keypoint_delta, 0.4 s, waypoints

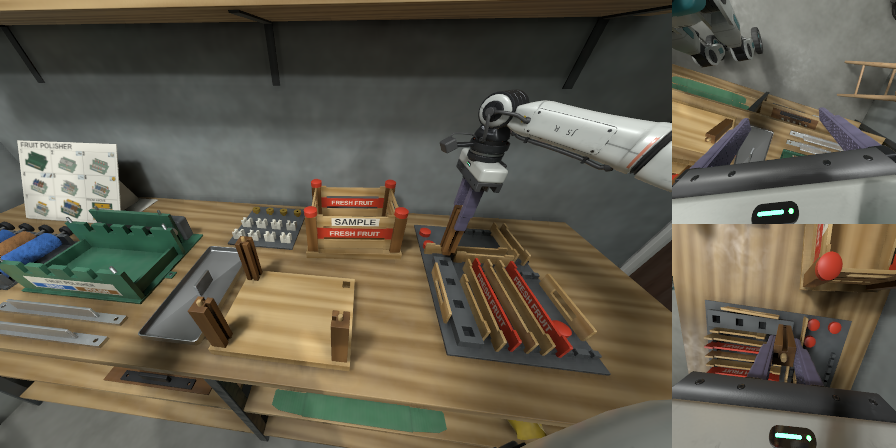R 313 339 463, 1 100 0, 13 0 99, 32. L -464 228 77, 0 100 0, -94 0 -34, 128. Base. Camera 526, 0 60 80, 100 0 0

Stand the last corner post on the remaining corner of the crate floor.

R365476466502500512498500488 L500500500
